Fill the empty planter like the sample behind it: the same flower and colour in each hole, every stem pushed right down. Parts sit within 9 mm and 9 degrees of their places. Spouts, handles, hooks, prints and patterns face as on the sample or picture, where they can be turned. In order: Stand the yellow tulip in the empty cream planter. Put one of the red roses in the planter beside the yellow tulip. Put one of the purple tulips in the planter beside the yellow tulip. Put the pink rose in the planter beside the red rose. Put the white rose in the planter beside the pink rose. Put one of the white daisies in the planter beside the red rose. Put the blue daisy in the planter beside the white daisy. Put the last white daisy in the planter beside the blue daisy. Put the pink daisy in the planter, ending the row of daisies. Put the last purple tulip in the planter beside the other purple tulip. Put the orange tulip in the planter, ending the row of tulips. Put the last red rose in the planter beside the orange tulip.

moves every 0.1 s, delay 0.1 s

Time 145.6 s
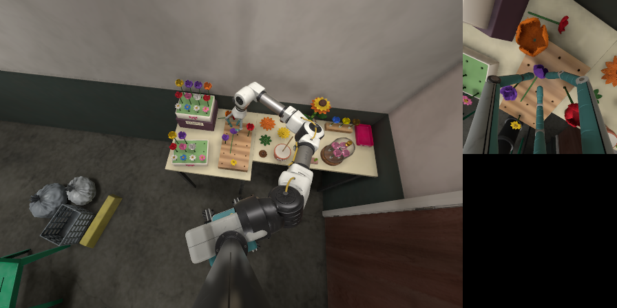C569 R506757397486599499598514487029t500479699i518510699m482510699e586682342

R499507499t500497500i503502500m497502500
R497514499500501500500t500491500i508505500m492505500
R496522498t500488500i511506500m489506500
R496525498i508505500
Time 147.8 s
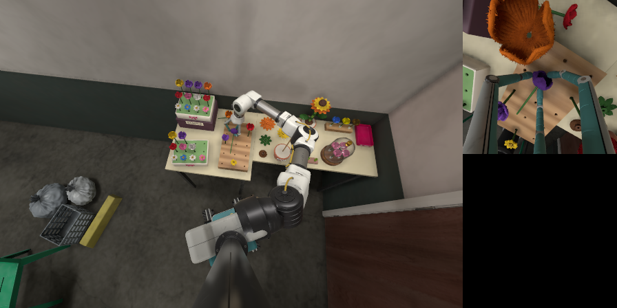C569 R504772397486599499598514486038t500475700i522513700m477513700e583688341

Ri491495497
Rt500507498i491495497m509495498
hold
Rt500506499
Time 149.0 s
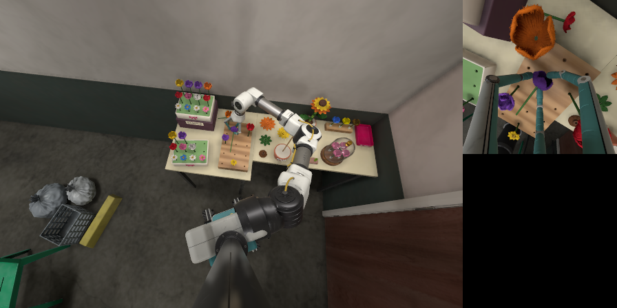C569 R504765397483599500598516489035t500476699i521512699m478512699e586685341

R496468490512486514500
R492468490514485514500
R487469490514486514500m509497498
R483470489515486513500
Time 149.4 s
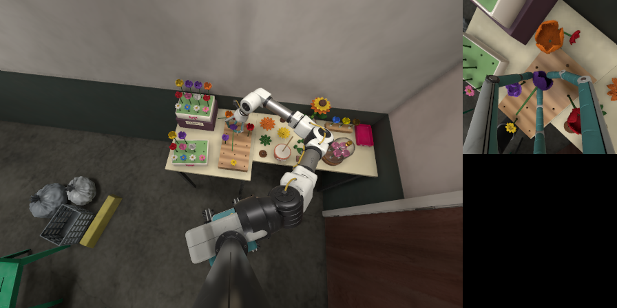C569 R502754395469595509595530506035t500476699i521512699m478512699e596682335

R479471489516486513500
R475472488517486513500
R472473488517487513500
R469474488518488512500
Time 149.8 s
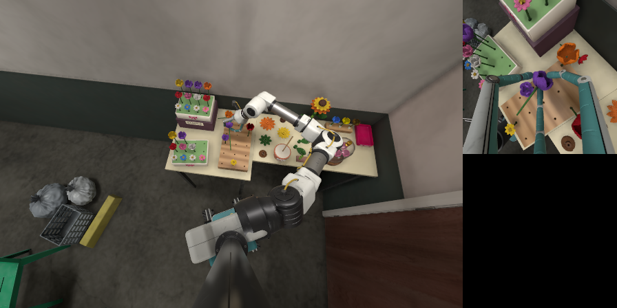C569 R495744393453586520587541527035t500477699i521512699m479513699e603681330

R466477488518488512500
R465479487519488511500
R463481487519489511500
R462483486520490510500
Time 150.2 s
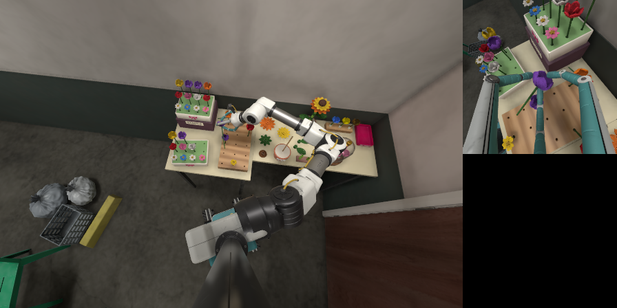C569 R484736390439574529576544548035t500477699i521512699m479513699e606681328

R461486486521490510500
R460489486521491510500i490496498m509495498
R460492485522491510500
R460496485522492509500
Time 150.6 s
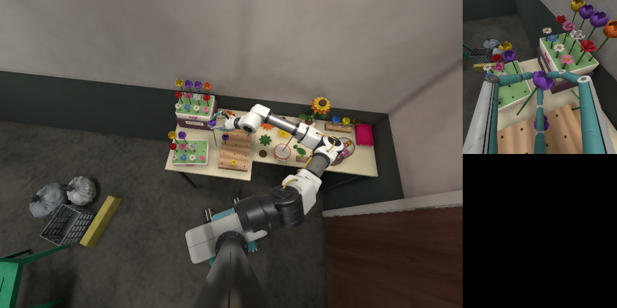C569 R469730387427557538564537567035t500477699i521513699m479513699e604687327

R461499485522493509500
R461502485522494509500
R463506484523495508500
R464509484523496508500
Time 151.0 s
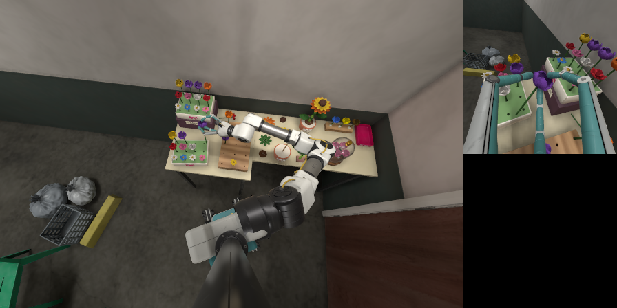C569 R457729383420541543556526579035t500477699i521513700m478513699e600695325

R468513484523497508500e479552471
R472515486521498507500e479552466
R479516488518499506500i491494497m510497497e482544467
R485513491514500504500e486532473
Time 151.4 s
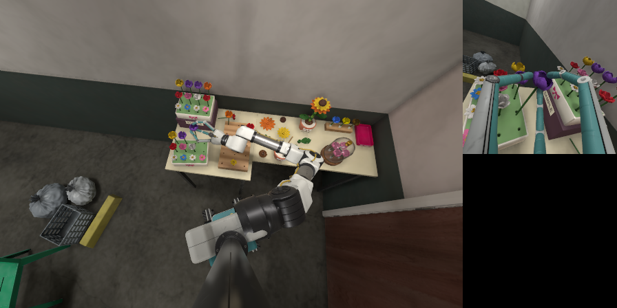C569 R446731379415522547550510586035t500477699i521513700m478513699e593711318

R491509494509500503500e491520481
R495506496
R497505498i489496497
R498504498501500500500
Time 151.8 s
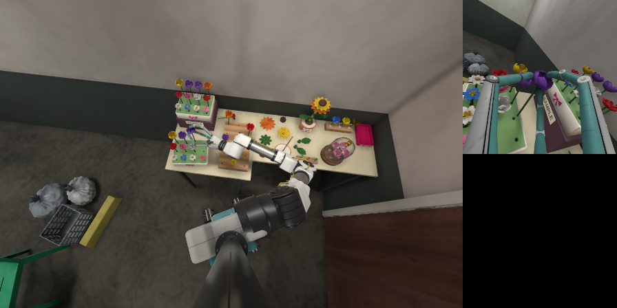C569 R442735377414513549550501587035t500477699i521512700m479513699e588720311

R499503498
hold
hold
hold
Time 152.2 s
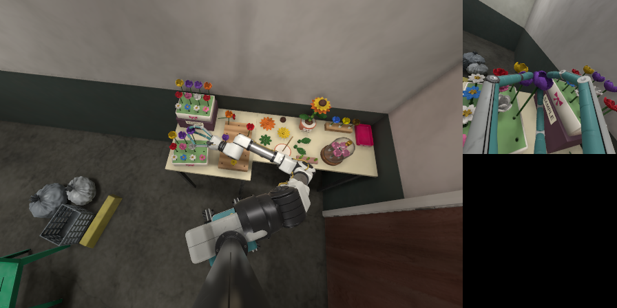C569 R442736377414512549550500587035t500477699i521513700m479513699e588721310

R498501496501500499500m509495498
R497504495e499505494
R497506494e498506493
R499507496500500499500e499504494
R499507498
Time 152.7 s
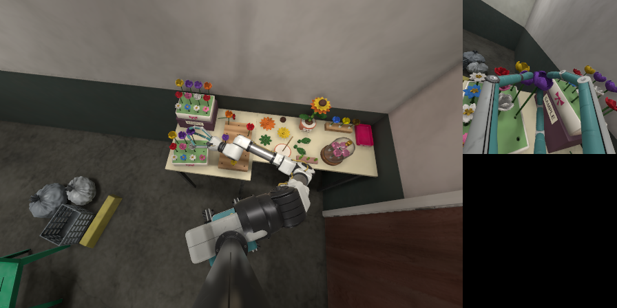C569 R441737376414513549550499587035t500477699i521513700m478513699e587722308

R499507499
R499509499
R499512498
R500514498
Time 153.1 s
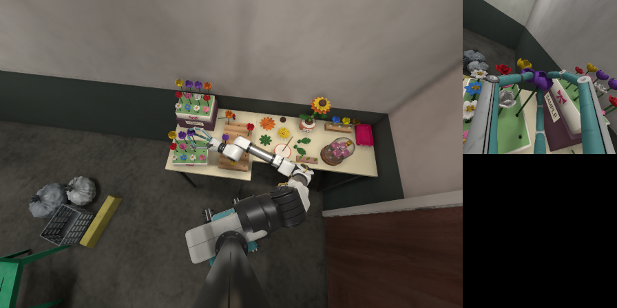C569 R441740376414513549550499587035t500477699i521513700m479513699e586723307

R500516498
R500517499
R499517499
R499517499i488496497m507497498
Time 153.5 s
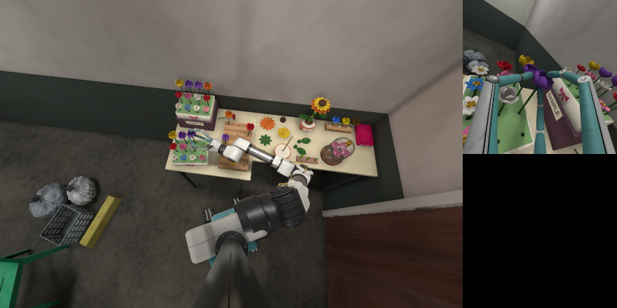C569 R441744376414513549549499587035t500477699i522512700m480513699e586724307

R500516499
R500512499
hold
hold
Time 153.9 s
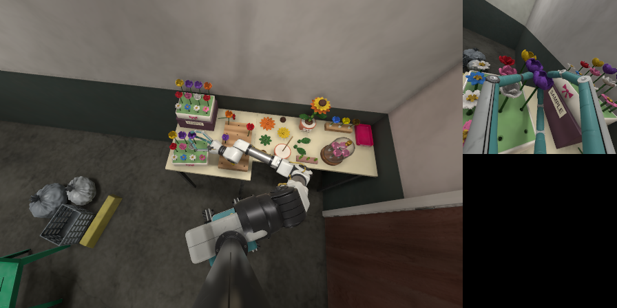C569 R441749376414513549549499587035t500477699i522513700m480513699e585724307

hold
R500502498t500503499i490497498m504497499
R500501498t500501500i497499500m501499500
Rt500499500i501500500m499500500
R500500499t500498500i501500500m499501500
Rt500498500i500501499m498501500
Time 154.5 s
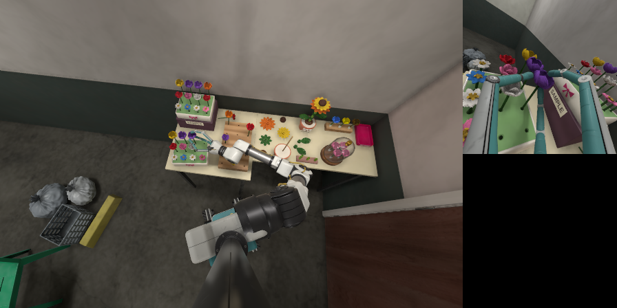C569 R441750376414513549550499587037t500477699i525513701m480513699e585724307

R499499499t500497500i500501499m497502500
Rt500494500i503503499m494503500
Rt500488500i508507499m490505500
Rt500488500i510507499m490504500
Ri505504500m492503500
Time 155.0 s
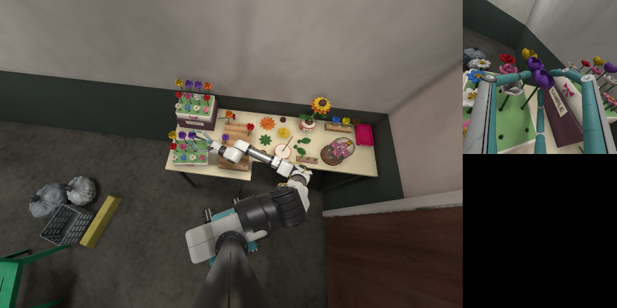C569 R442750376414513549550499587050t500469699i529516699m474517699e585724307

Ri501500500
R504498496
R512497491
R522495486
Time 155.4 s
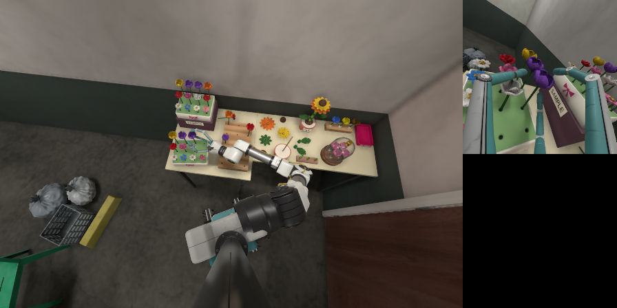C569 R442750376414513549550499587065t500461699i534520699m466520699e587724306

R531494480
R531492481501501497500e528494476
R525492486502502491500e518503469
R520491494503504485500e507510467
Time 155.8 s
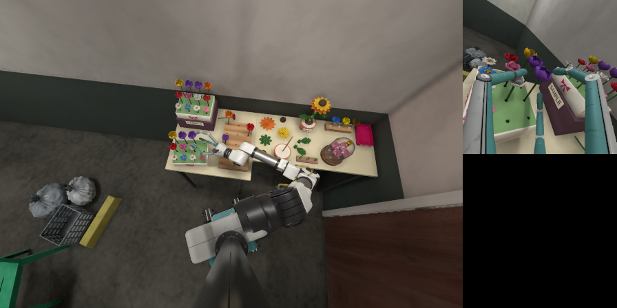C569 R450748371414514549550498587065t500461699i534520699m466520699e594722301

R518489500503504480500e502510472
R522487506503505477500e501505484
R526484512503504476500e503498499
R529482517503504475500e506491513
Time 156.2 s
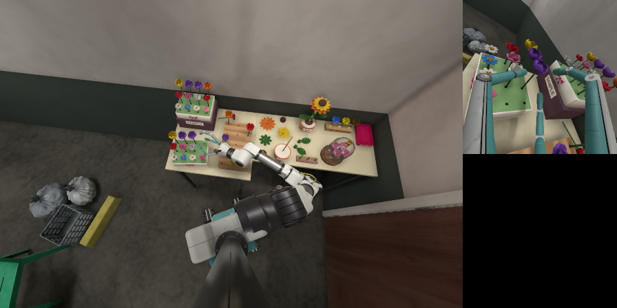C569 R457746371421529553552486585065t500461699i534520699m466520699e595726292

R531481522503503475500e507485526
R532481525502503475500e507479535
R532480528501502475500e505475540
R532480530500501475500e503471544
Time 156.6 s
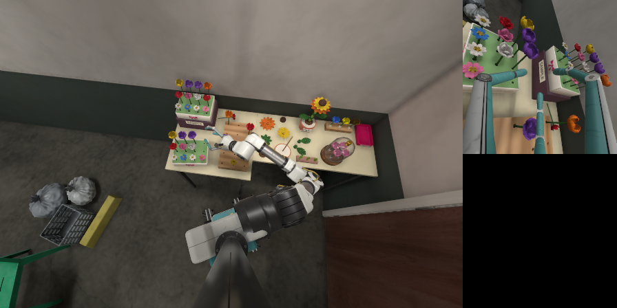C569 R468742378433548557548469582065t500461699i534520699m466520699e596722298

R531480531500500475500e503465548
R531482533499500475500
R530483534499500475500
R528485533498499475500
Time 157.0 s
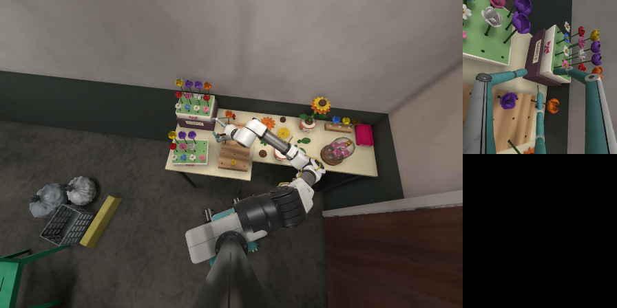C569 R480737388450564558538457582065t500461699i534520699m466520699e596712313

R525486532497498475500
R522489530496498475500
R518492528496497476500
R514496525495497476500
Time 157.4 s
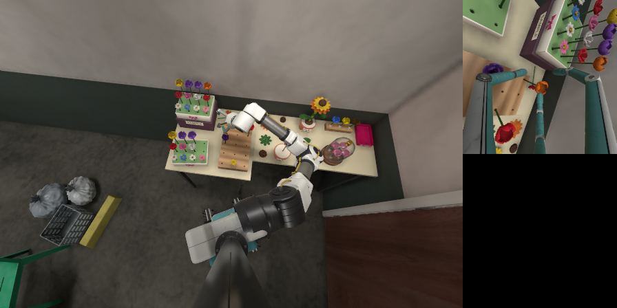C569 R490734399469578555524450584065t500461699i534520699m466520699e591704326

R510499521495497477500
R506501515495498480500
R502502510496498484500
R500502505497498489500
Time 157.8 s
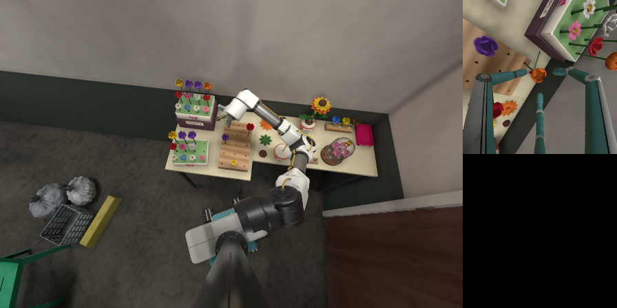C569 R496734406488586549508451587065t500461699i534520699m466520699e582698336

R499501502498499493500
hold
hold
R500499499
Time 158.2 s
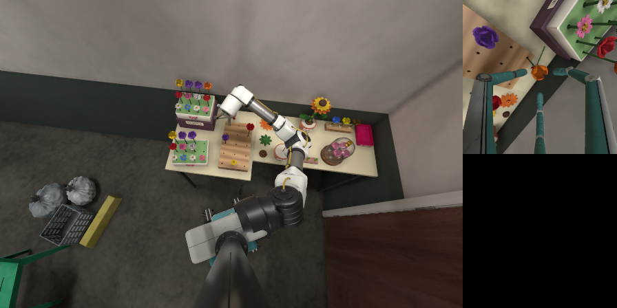C569 R497735408497589546502454589065t500461699i534520699m466520699e578696339

hold
hold
R499506502
R498512506e499507496
R498519510
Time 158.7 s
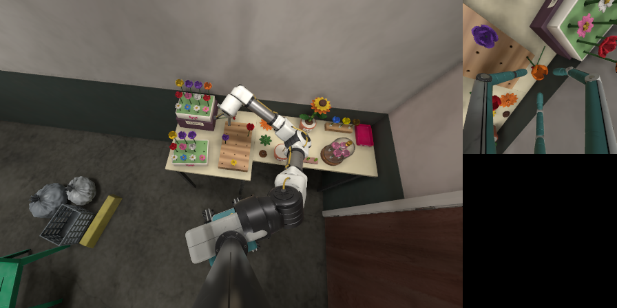C569 R497736409497589546502454589065t500461699i534520699m466520699e578696340

R498522512
R499523512
R499522511
R499518508
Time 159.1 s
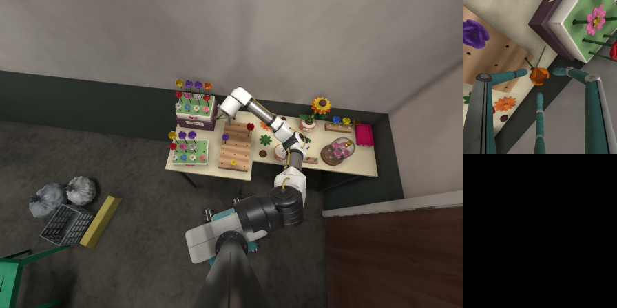C569 R497744413497589546502454589065t500461699i534520699m466520699e576699338

R498514506
R499508503
R499503501
hold
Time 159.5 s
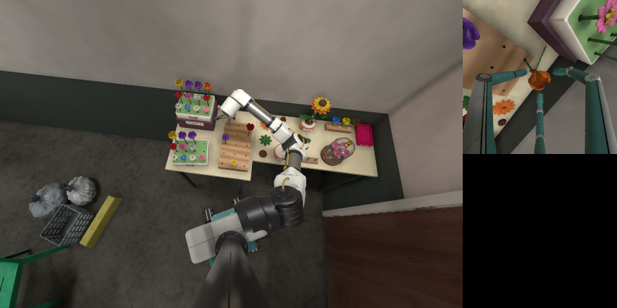C569 R497749415497589546502454589065t500461699i534520699m466520699e575700338

hold
Rt500502500i498499500m502499500
Rt500504500i496498500m504498500
hold
Rt500504500i496498500m504498500
Rt500504500i496498500m504498500
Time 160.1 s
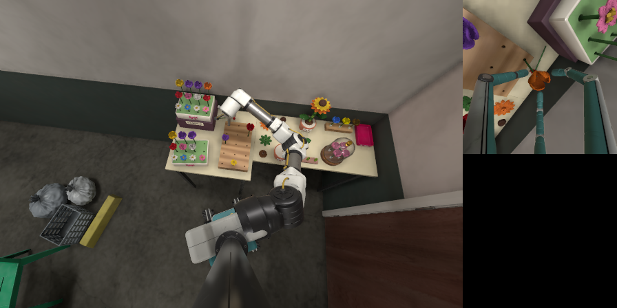C569 R497749415497589546502454589058t500465699i531518699m470518699e575700338

Rt500504500i496498500m503498500
Rt500504500i496498500m503498500
Rt500504500i496498500m503498500
Rt500504500i496498500m503498500
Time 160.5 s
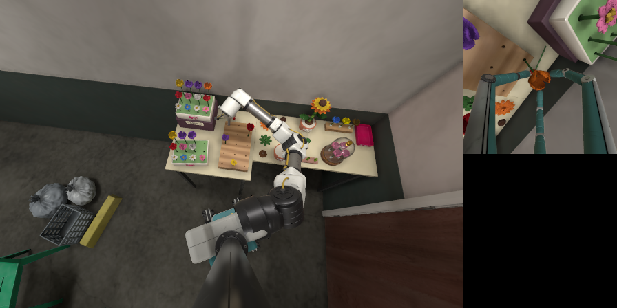C569 R497749415497589546502454589048t500470699i526515699m473516699e575700338

Rt500499500i496498500m499500500
Rt500503499i496497499m504497499
Rt500507498i491494497m510494497
Rt500512497i488492496m516492496
Rm514492497
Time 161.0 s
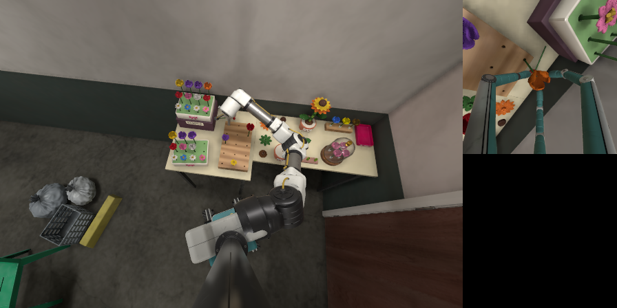C569 R497749415497589546502454589045t500471699i524514699m474515699e575700338

Ri488493497
hold
R499496499
R499488499
R499477498
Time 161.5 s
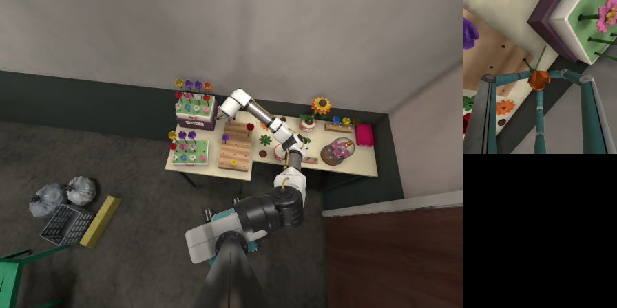C569 R497749415497588547502453589044t500471699i524514699m475515699e576700338

R500463498e499490507
R497454496
R487453487500503499500e489482515
R474458477500506499500e483472522
